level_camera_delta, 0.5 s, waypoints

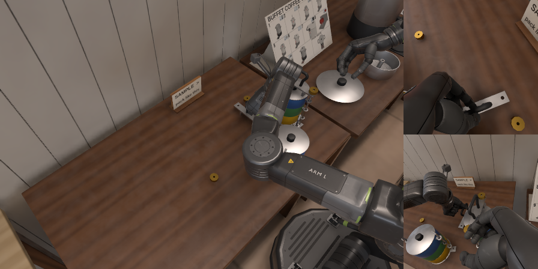R 440 613 676, -41 65 -63, -73 17 66, 20, tips 15 29 124, 21 65 125, 4 64 125, -12 65 121, -27 68 110. L 177 799 711, 7 84 53, 66 -44 61, 0, tips 15 -36 124, 16 -56 126, 6 -44 70, -10 -40 62, -21 -39 56. Base. Camera 883, -1 81 59, 100 1 0

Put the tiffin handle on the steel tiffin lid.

R500500500500500500501t500500500i500501500m500500500r500500500l500500500 L500484500500500501501t500494498i501508497m500500494r500499496l500499497 B500500500
